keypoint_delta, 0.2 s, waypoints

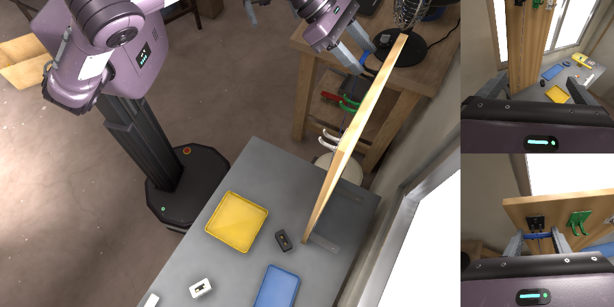R 204 483 451, 66 61 -44, -55 0 -84, 49. L 57 605 736, 23 26 -94, -96 -9 -26, 110. Camera 1117, -10 88 47, 99 11 0

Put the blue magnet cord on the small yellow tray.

R482499514493501487500501504 L500500500500500499500500499
